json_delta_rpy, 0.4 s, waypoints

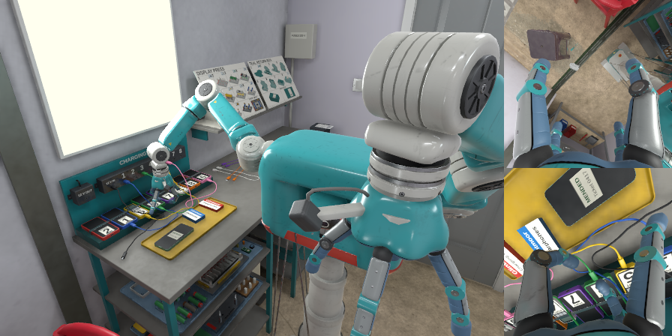R 129 -646 101, 0 -1 -100, 27 -96 1, 37, tips 0 -25 111, 94 0 111, 0 25 111, -96 0 109. L 538 218 488, 0 -1 -100, 0 -100 1, 126, tips 0 73 123, 73 0 123, 0 -73 123, -73 0 123. Base. Camera 803 245 741, -75 -51 -42, -56 83 -2

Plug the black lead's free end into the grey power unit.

{"right": {"position": {"x": -0.6, "y": 4.4, "z": 8.0}, "rotation": {"roll": 0.5, "pitch": -0.1, "yaw": 0.0}, "grip": 0.30, "thumb": {"thumb_x": 0.0, "thumb_y": -0.5, "thumb_z": -0.1}, "index": {"index_x": 3.0, "index_y": 0.0, "index_z": -2.9}, "middle": {"middle_x": 0.0, "middle_y": 0.5, "middle_z": 0.1}, "ring": {"ring_x": -0.3, "ring_y": 0.0, "ring_z": -0.3}}, "left": {"position": {"x": 0.2, "y": 0.2, "z": -0.1}, "rotation": {"roll": 0.2, "pitch": 0.1, "yaw": 0.0}, "middle": {"middle_x": 0.0, "middle_y": -0.1, "middle_z": 0.0}}, "base": {"forward": 0.5, "left": 0.0, "turn_left": 0.1}}
